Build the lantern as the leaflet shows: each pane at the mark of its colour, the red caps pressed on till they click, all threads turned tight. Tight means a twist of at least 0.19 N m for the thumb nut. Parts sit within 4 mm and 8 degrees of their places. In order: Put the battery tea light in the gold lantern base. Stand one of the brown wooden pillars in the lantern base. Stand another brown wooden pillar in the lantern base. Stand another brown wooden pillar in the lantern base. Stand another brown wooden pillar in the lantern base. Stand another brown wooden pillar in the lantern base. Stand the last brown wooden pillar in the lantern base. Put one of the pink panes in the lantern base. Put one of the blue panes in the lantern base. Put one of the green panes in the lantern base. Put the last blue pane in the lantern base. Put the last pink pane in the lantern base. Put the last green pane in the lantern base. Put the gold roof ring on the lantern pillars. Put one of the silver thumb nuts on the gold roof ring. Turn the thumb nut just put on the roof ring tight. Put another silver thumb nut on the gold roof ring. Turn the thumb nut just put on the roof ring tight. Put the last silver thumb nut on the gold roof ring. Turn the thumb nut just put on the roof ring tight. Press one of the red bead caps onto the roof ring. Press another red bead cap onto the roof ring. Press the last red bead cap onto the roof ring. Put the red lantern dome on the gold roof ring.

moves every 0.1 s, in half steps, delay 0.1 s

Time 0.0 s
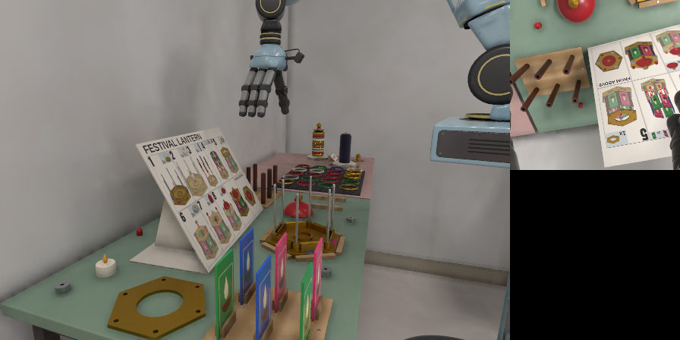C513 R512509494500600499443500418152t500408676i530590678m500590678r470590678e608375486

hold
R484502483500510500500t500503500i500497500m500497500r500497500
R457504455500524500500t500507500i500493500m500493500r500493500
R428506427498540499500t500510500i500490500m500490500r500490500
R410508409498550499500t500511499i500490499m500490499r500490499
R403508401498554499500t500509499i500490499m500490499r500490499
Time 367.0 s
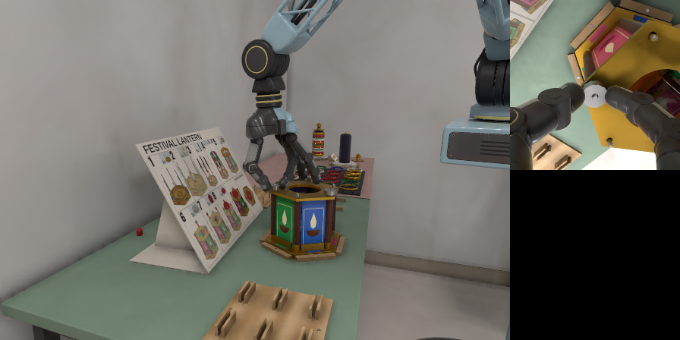C513 R513550439509600503594491534018t500478675i530594676m500520678r470597675e584408392

R500500500500516500500
R500498500500514500500
R500500500500496500500
hold
hold
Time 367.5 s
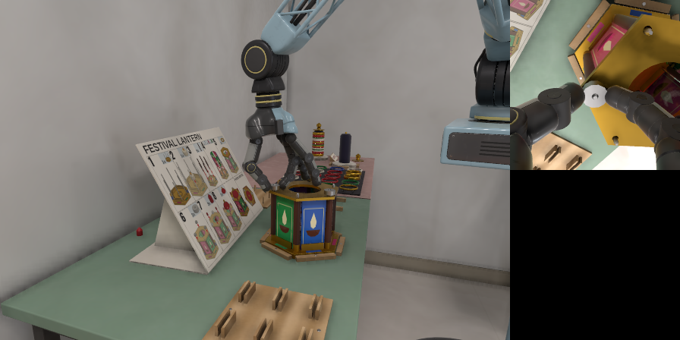C513 R513550439509600503595491531018t500478675i530594676m500520678r470594676e584408391

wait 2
R500498500t500509497m500485494
Rt500501500m500498500
Rt500499500m500501500
R500498500
R502496501t500499499m500500499
R502492505500498500500m500500499
R503476526500494500500t500495500i500504498m500504500r500504498
R505462555499488502500t500495500m500505500
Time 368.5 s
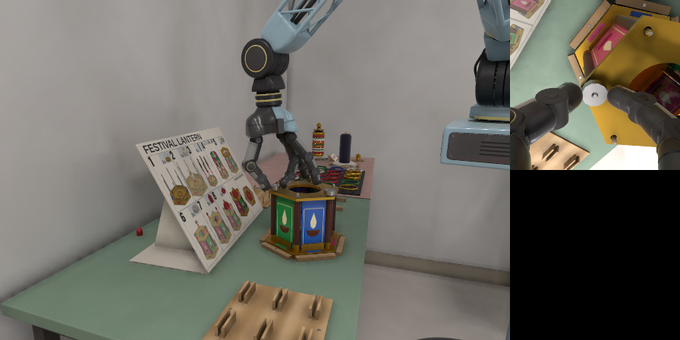C513 R513549439509600503594491532023t500475675i530594676m500522678r470594676e585407392

R509468595498480504500i500505498m500504500r500505498
R511484627498472504500t500499500i500514492m500502500r500513493
R513502641498470504500i500520488r500515491e464482587
R518510641498468504500t500500501i500519488r500519488
R526522632498470504500i500514490r500515490
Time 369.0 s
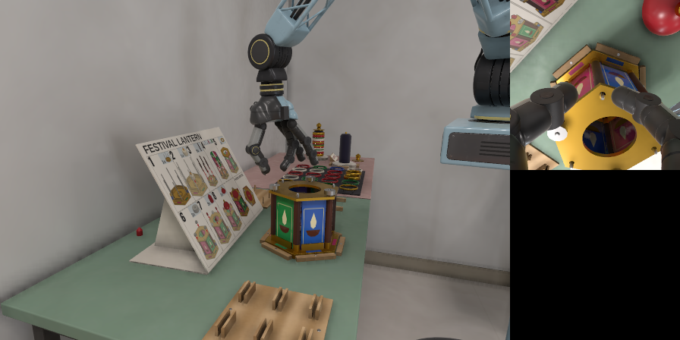C513 R515545467505600503586494551032t500471675i530613666m500526678r470609668e579400412

R532532625498472504500i500508494r500512492
R539544615499474502500i500504496e462504590
R543552606499474502500r500503497e456522565
R547558597498476504500r500501499e447542542
R548562591498478504500r500501499e446546543
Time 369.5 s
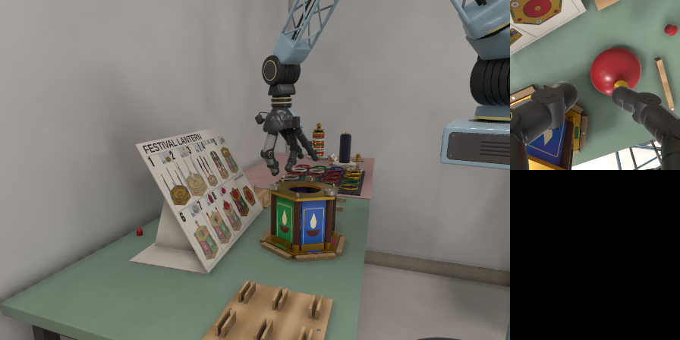C513 R524555497502600502571497571032t500471676i530624658m500526678r470623658e568403432

R549564587499478502500e455534572
R549568585499478502500e464526596
R548570582499480502500e469526607
R538566564499484502500e474528592
R524554542499490502500e481526568
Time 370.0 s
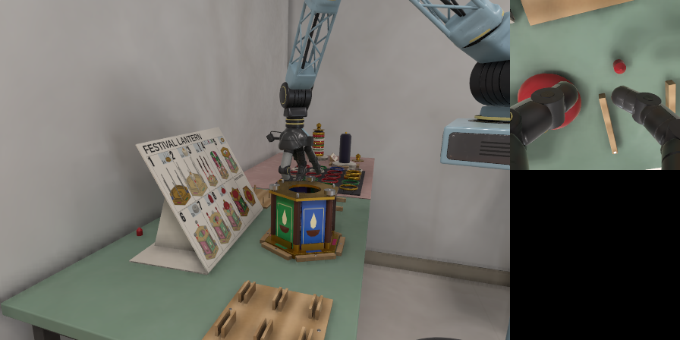C513 R536572518501600500556500583032t500471676i530624657m500526678r470625657e558412454

R513534519e487518536
R504514506
hold
hold
Rt500501500
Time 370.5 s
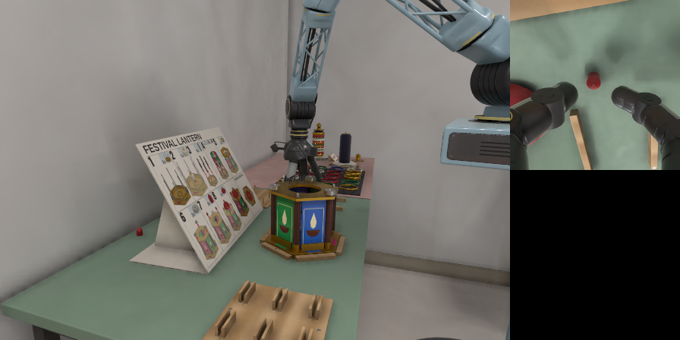C513 R538578522500600500554500584032t500471676i530624657m500526678r470625657e556414459

R500502500500498500500m500499500
R498508499t500507498i500497502m500491498r500497503
R498512499t500502500i500501500m500498500r500501500
R498512499t500505499i500500501m500495499r500499501
R498512499t500499500i500502499m500503501r500501499
R500512500t500499501m500502501
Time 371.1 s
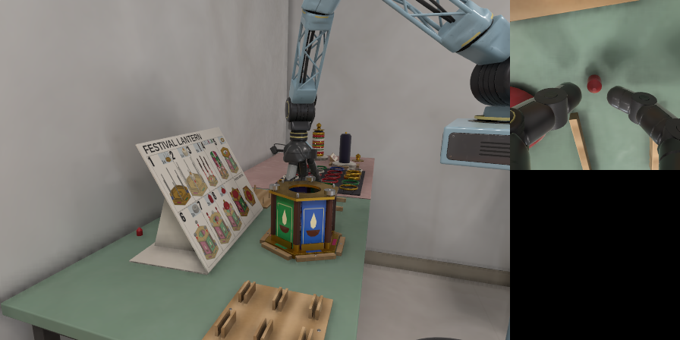C513 R538581522500600500553500585023t500475675i530625657m500522677r470623658e555416460

R500512500
R499512502
R500512500
R500512500
R501512498
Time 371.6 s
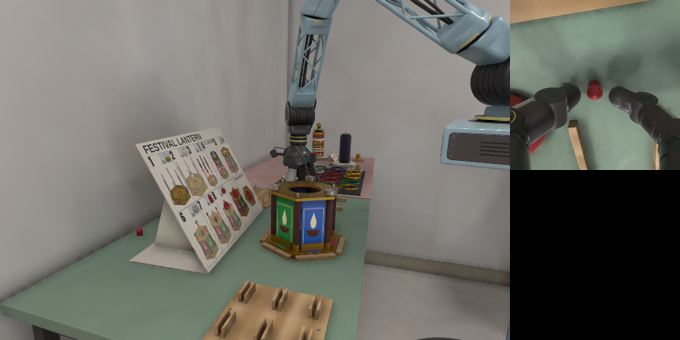C513 R537584522500600500553500585027t500474676i530624657m500524678r470623659e554418461

R500512500
R500500500
Rt500499500
hold
hold
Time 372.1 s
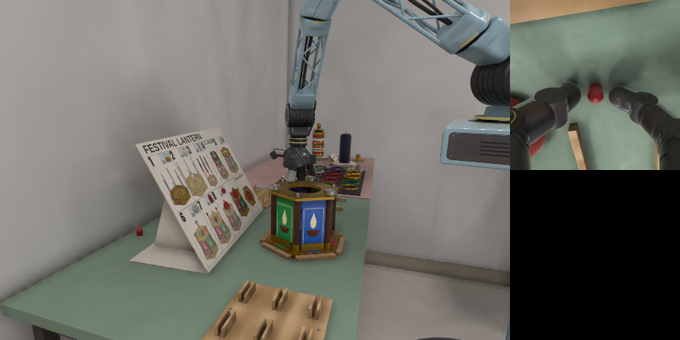C513 R537585522500600500553500585026t500474676i530624657m500524678r470623659e554418462

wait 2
R502498501t500501500
Rt500504500m500496500
R500498500t500505500m500495500
Rt500505500m500495500
Rt500505500m500495500
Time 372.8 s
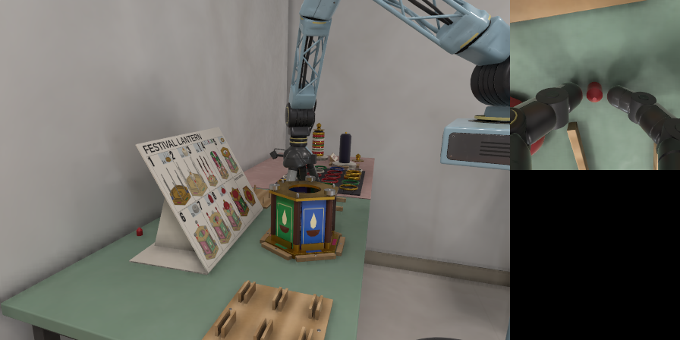C513 R537584522500600500553500585020t500477676i530624657m500520678r470623659e554418462

Rt500505500m500495500
Rt500505500m500495500
Rt500501500m500499500
Rt500504498i500499501m500492497r500500499
R500482491t500508496i500495504m500486494r500496503
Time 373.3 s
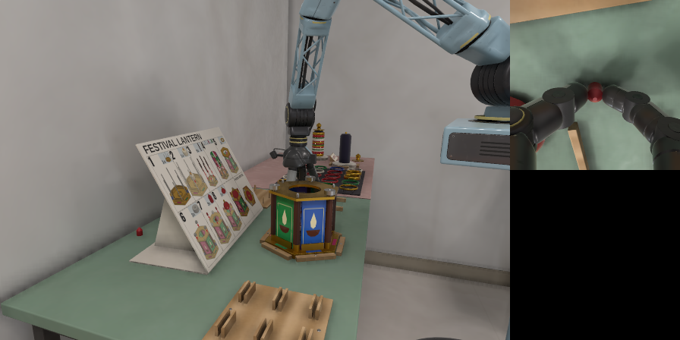C513 R537584522500600500553500585013t500481676i530624657m500517678r470622659e554418462

R499448475t500511495i500491508m500482492r500493506
R495418449r500493505
R491406425t500511496i500492506r500495504
R488410408i500492506r500495503e560438396
R489414402i500492506r500493504e565444396
